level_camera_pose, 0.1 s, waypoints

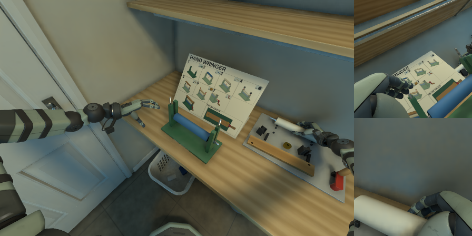R 606 576 444, -43 73 53, 64 -17 75, 33, tips 13 17 104, 18 63 105, 4 62 105, -11 59 103. L -111 430 399, 67 74 5, -62 60 -50, 81, tips 13 10 103, 18 -89 104, 3 -89 105, -11 -90 102. Base. Camera 605, 0 74 67, 100 0 0
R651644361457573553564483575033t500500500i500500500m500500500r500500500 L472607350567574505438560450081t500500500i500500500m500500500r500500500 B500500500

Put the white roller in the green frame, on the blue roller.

R652635361457573553564483575019t502529490i499482496m500490497r501494498 L472607350567574505438560449081
